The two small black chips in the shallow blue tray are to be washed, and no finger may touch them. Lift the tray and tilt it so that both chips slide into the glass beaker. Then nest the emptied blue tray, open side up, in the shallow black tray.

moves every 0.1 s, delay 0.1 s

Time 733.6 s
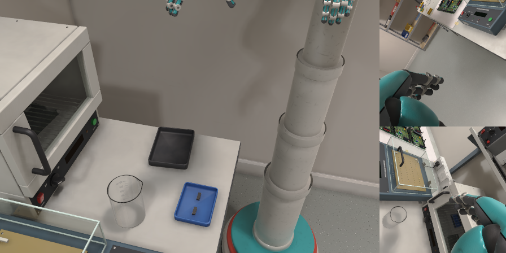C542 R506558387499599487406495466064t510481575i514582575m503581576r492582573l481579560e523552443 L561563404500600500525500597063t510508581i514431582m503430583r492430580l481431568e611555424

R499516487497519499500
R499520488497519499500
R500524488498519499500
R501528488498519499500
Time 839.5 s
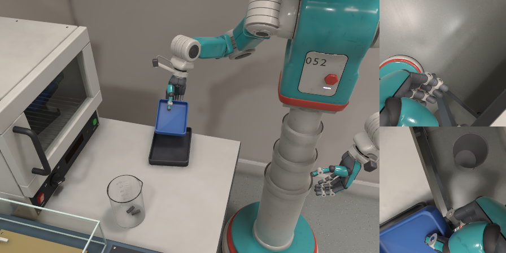C542 R487648438489551414481583552000t510524582i514534583m503533582r493532580l481532572e537626488 L566641371407536500464408518040t510494582i514444583m503444583r492444580l482443572e641597384

R503505499498502495500
R502501500499501498500
hold
hold
R499505501500500499500l502498499
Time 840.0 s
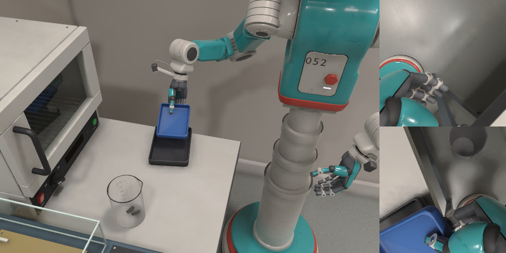C542 R488649438489549414486585550000t510524582i514534583m503533582r493532580l481532572e537627488 L566641371407536500464408518040t510494582i514444583m503444583r492444580l482443572e641597384

R498510502500500498500
R498513502
R499513502500500499500
R500512501
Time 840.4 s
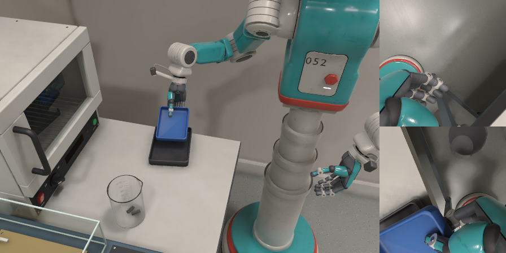C542 R487654438490549414488586550000t510524582i514534583m503533582r493531580l482532572e537628487 L566641371407536500464408518040t510494582i514444583m503444583r492444580l482443572e641597384

R501510501
R501507501e500499501
R500504501e498497503
Re498497502
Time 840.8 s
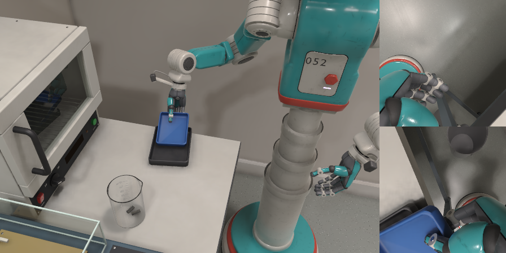C542 R487657438491550414488586550000t510524582i514533583m503533582r493531580l482532572e537628487 L566641371407536500464408518040t510494582i514444583m503444583r492444580l482443572e641597384

Rt501523489i498484492l500499500
hold
hold
hold
Rl502498499
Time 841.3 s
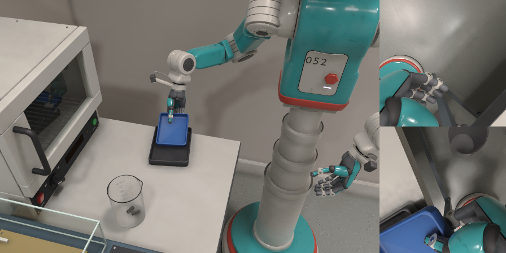C542 R486658438491550414488586550000t510524582i514533583m503533581r493531580l482531572e537627487 L566641371407536500464408518040t510494582i514444583m503444583r492444580l482443572e641597384

hold
R500500500
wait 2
R501500501
Rt501519492i498488494m500498499r500498498l501499500
Rt500507498i500496498m500499499r500499499l500499500
Rt500499500i500501500m500501500r500501500l500501500
Rt499497500i499503500m500503500r500503500l500503500
Rt499495500i499505500m500505500r500505500l499507501
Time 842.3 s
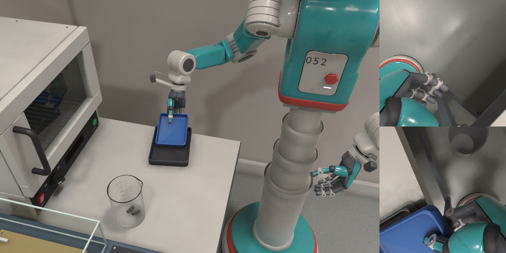C542 R487658438491550414488586550002t511522582i515535583m503534581r492532580l482532572e537627487 L566641371407536500464408518040t510494582i514444583m503444583r492444580l482443572e641597384

Rt499484499i499520499m500514501r500520501l500521499
Ri499520499m500517501r500517501l500521500
Rt500490500i500514500m500515501r500516500
Rt500496500i500505500l501507499
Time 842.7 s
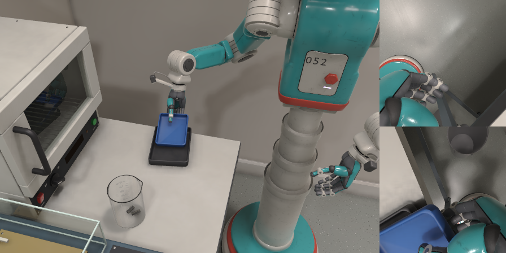C542 R487658438491550414488586551032t510509582i514553583m502549582r492549581l481552573e537627487 L566641371407536500464408518040t510494582i514444583m503444583r492444580l482443572e641597384

Rm500504500
hold
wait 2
R501497504
R501494508
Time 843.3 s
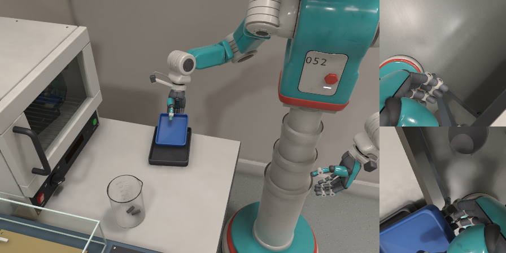C542 R487658438491550414488586551039t510506582i514555583m502555583r492555581l482556572e537627487 L566641371407536500464408518040t510494582i514444583m503444583r492444580l482443572e641597384

R501492512
R502491515
R502491515499497500500
R503490512499494500500
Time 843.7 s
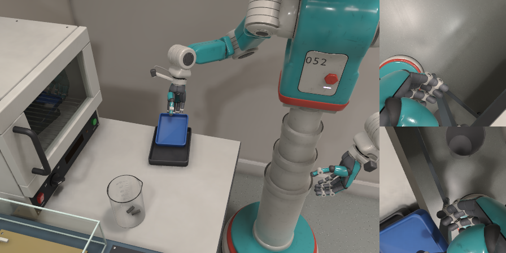C542 R487655443491550414488586550039t510506582i514555583m502555583r492555581l482556572e539624490 L566641371407536500464408518040t510494582i514444583m503444583r492444580l482443572e641597384

R503488505500492500500
R503486500500491500500
R501490499500494500500
hold
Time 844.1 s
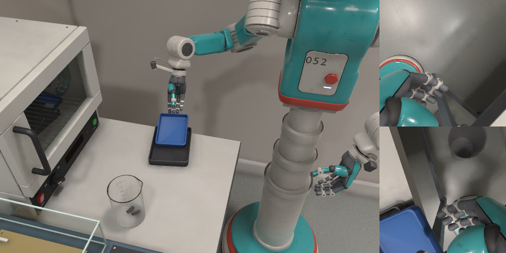C542 R488650445501549413483586548039t510506582i514555583m502555583r492555581l482556572e537622492 L566641371407536500464408518040t510494582i514444583m503444583r492444580l482443572e641597384

hold
hold
R501499500502505497500
R501498498505510493500
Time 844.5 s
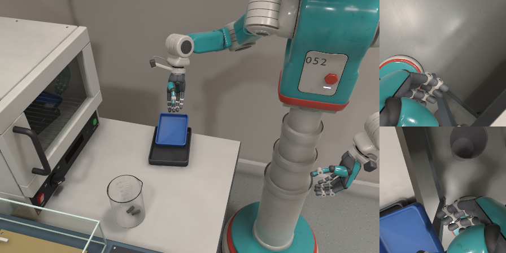C542 R488649445501550413483586549039t510506582i514555583m502555583r492555581l482556572e537622492 L566641371407536500464408518040t510494582i514444583m503444583r492444580l482443572e641597384

R501498495506512492500
R500498493506511493500
R500499492503506495500
R501501492501502498500
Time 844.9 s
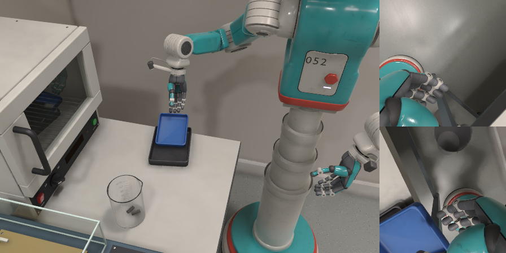C542 R488649442493557418500582557039t510506582i514555583m502555583r492555581l482556572e532622490 L566641371407536500464408518040t510494582i514444583m503444583r492444580l482443572e641597384

R501502491
R500501490
R500501490
R500501491
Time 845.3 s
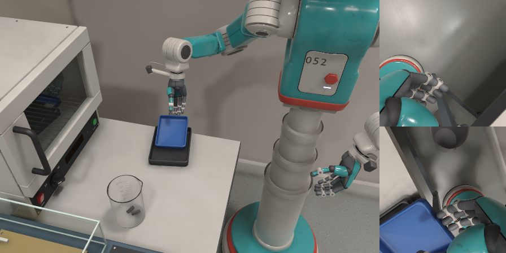C542 R488650438493557418502582557039t510506582i514555583m502555583r492555581l482556572e530624488 L566641371407536500464408518040t510494582i514444583m503444583r492444580l482443572e641597384

R501501491
R501501491
R500501492
R500500493
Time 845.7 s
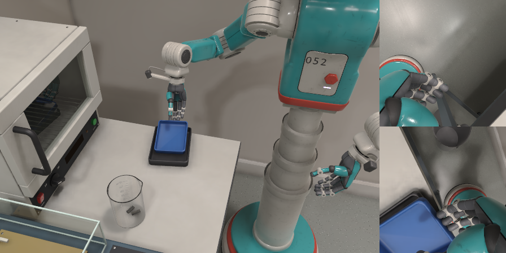C542 R488650434493557418502582557039t510506582i514555583m502555583r492555581l482556572e527625486 L566641371407536500464408518040t510494582i514444583m503444583r492444580l482443572e641597384

R500500494
R500500495
hold
hold
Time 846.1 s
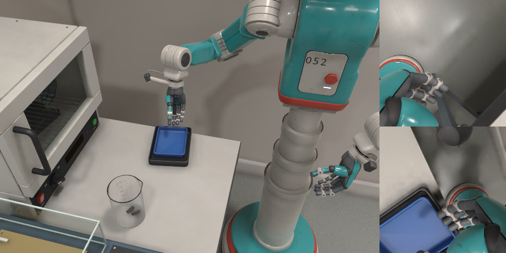C542 R487651431493557418502582557039t510506582i514555583m502555583r492555581l482556572e526625485 L566641371407536500464408518040t510494582i514444583m503444583r492444580l482443572e641597384

hold
R501494503t500490500i500511500m500511500r500511500l500508498
R500487504
R498479505
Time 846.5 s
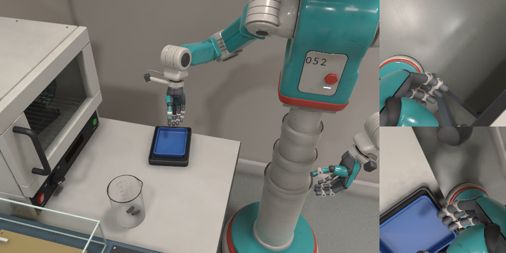C542 R487649431493557418502582557049t510502582i514561583m502560583r492560581l482561571e526625485 L566641371407536500464408518040t510494582i514444583m503444583r492444580l482443572e641597384

R496472506l500503499
R494467504t500499500l499502499e482489501
R492466501e477484502
R492472498e478481502
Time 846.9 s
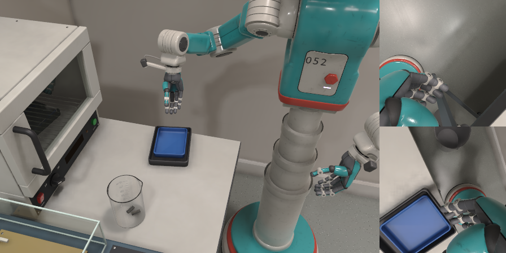C542 R485637433493557418502582557060t510496582i514566583m502566583r492566581l482565570e519620486 L566641371407536500464408518040t510494582i514444583m503444583r492444580l482443572e641597384

R494480497l500502499e483486499
R497489498
hold
L501499501
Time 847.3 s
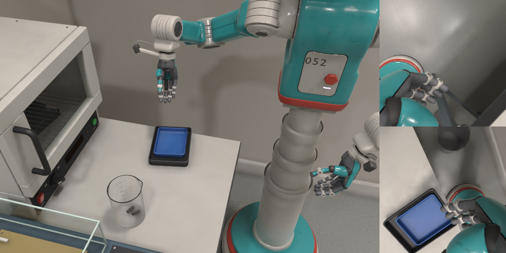C542 R482630432494557418502582557060t510496582i514566583m502566583r492566581l482565570e515616486 L566641371407536500464408518040t510494582i514444583m503444583r492444580l482443572e641597384

hold
hold
hold
hold
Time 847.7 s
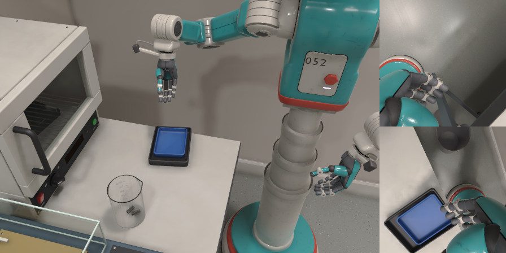C542 R482630432493557418502582557060t510496582i514566583m502566583r492566581l482565569e515616486 L566641371407536500464408518040t510494582i514444583m503444583r492444580l482443572e641597384

hold
hold
hold
hold
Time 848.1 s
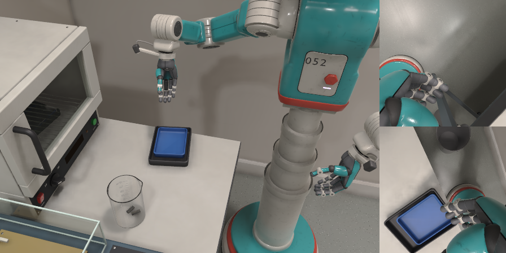C542 R482630432493557418502582557060t510496582i514566583m502566583r492566581l482565569e515616486 L566641371407536500464408518040t510494582i514444583m503444583r492444580l482443572e641597384

done
